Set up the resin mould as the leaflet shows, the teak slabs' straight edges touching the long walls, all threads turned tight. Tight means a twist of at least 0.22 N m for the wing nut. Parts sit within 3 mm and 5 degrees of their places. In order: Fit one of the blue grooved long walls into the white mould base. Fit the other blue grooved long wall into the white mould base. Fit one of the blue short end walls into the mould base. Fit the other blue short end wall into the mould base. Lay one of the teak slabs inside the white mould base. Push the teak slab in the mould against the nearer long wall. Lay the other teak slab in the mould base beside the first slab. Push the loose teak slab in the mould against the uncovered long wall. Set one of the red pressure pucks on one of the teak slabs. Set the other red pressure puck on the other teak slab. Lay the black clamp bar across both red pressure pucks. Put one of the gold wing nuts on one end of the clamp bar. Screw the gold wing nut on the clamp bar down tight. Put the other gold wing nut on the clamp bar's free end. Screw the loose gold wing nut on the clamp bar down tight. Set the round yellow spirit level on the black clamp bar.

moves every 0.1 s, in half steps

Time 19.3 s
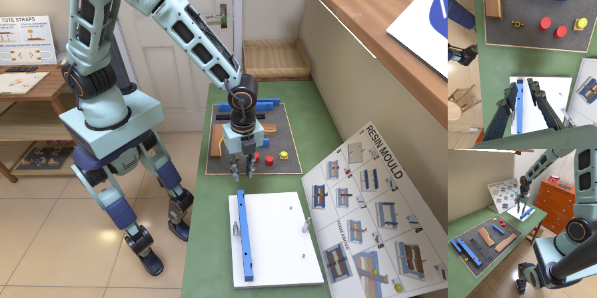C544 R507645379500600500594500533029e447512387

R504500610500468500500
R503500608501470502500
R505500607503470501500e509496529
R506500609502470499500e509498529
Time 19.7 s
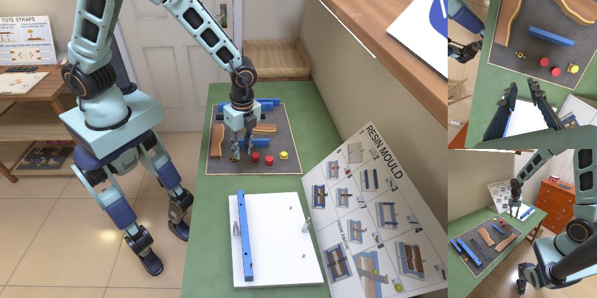C544 R508645402500600500584500554029e449510396

R503500608500470500500
R504500610500470500500
R505500607500470500500
R504500610503470501500
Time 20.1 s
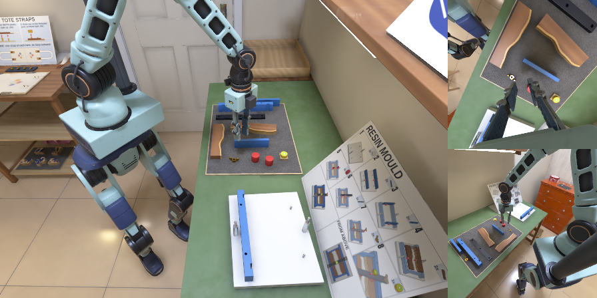C544 R508645426500600500569500572029e452510404

R503500608503470501500
R503500608500470500500
R502500611500468500500
R504500610502468499500
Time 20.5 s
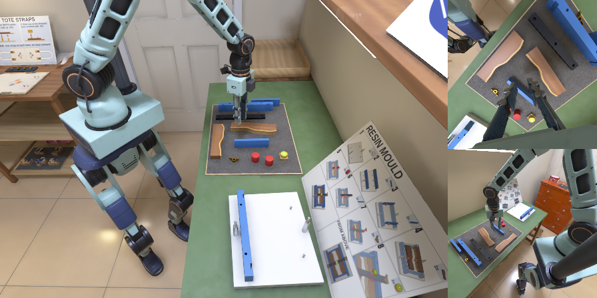C544 R509645449500600499550501586029e457513414

R505500607502470499500
R503500608500470500500
R503500608500470500500e526526543
R503500608502470499500e525530541
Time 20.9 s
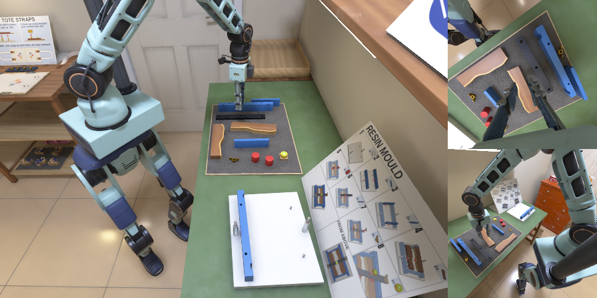C544 R510645473500600499530501596029e462518424

R505500607502470499500e524532546
R504502610502470499500e523536554
R503516599500472500500e525540553
R502540581502478499500
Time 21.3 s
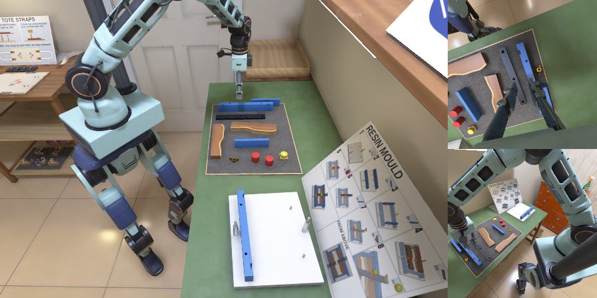C544 R510647495499600499508501600029e467526435

R503556555502484499500
R501552527
R501536506
R500518500
